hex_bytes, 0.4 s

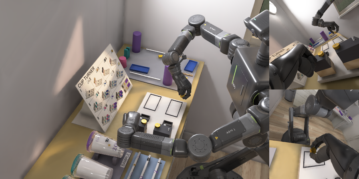R 328 1142 1372, 0 100 1, 71 0 -70, 15, tips 15 31 124, 24 60 125, 5 63 125, -10 43 56, -22 42 51. L 70 1112 1104, 13 84 53, -13 54 -83, 0, tips 21 -44 80, 17 -50 125, 6 -43 75, -10 -40 67, -22 -39 60. Base. Camera 2029, 3 63 77, 100 -6 0

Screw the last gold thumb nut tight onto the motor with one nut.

58595D7507F77F8BA1FE27F57D48187FB80C80580780D800800800800800800800800800800800800800FFF800800800800800800800800800800800800800800800800800800
